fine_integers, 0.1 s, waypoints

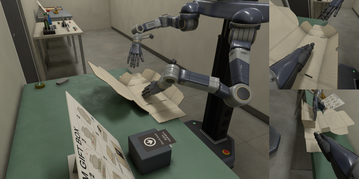R 403 -302 844, 0 -1 -100, 51 86 -1, 29, tips 56 104 75, 27 143 96, 4 153 102, -17 142 101, -40 123 85. L 422 78 802, -50 -22 -83, -61 78 16, 30, tips 56 -104 74, 27 -144 97, 4 -154 102, -18 -146 97, -40 -123 85. Base. Camera 900 875 1328, -33 -82 -48, -93 38 -2
40282,-30236,84381,-8379,-30256,152,2941,5574,10374,7469,2727,14327,9632,425,15303,10184,-1697,14196,10134,-4016,12253,8521,42249,7824,80167,8881,-23988,462,2987,5583,-10379,7432,2692,-14374,9704,447,-15358,10190,-1783,-14559,9650,-3987,-12306,8498,0,0,0

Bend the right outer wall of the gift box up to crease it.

32926,-33912,80043,-9020,-30149,-63,2939,5570,10383,7448,2721,14320,9640,497,15386,10084,-1725,14440,9701,-3926,12334,8462,41653,8231,78995,8974,-23271,-654,2844,5583,-10384,7424,2621,-14357,9692,433,-15272,10200,-2872,-11590,11804,-4000,-12247,8452,-72,14,3
